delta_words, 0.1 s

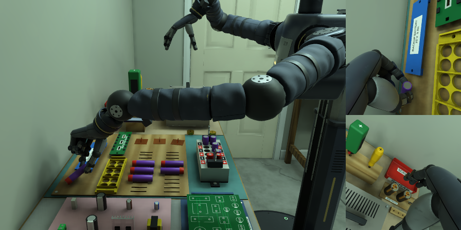R 35 143 1182, 0 100 0, -100 0 6, 96, tips 15 -12 123, 21 106 124, 4 106 125, -13 107 122, -28 104 102. L -234 394 655, -30 92 -27, 66 0 -75, 5, tips 15 -33 124, 15 -63 125, 7 -44 68, -10 -41 60, -22 -40 55. Base. Camera 430, 0 35 94, 100 -1 0

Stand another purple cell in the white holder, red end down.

R right 0 L right 1 up 14 away 1 tipnear 4 tipleft 5 close 5t500497499i500503499m500501501r500500501l500500500 B500500500
